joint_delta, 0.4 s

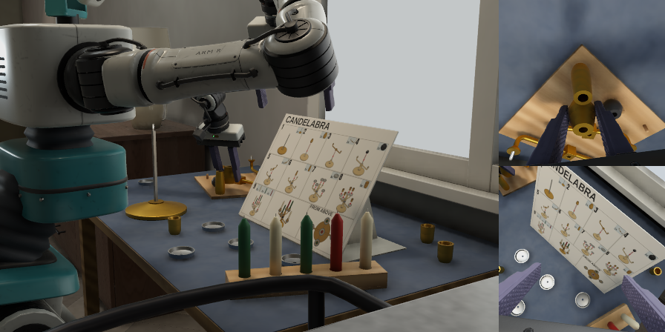R joints 99 62 -62 119 -80 99 30, 428 -235 306, 34 19 -92, 48 -88 0, 128. L joints 104 32 -125 89 -104 63 95, 596 253 51, 36 22 -91, -53 85 0, 40. Torso joints 256. Base. Camera -299 -1094 401, 57 80 -19, 81 -58 0

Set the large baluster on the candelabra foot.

R500501500501500499500500 L613589529601566514279490 B500500500
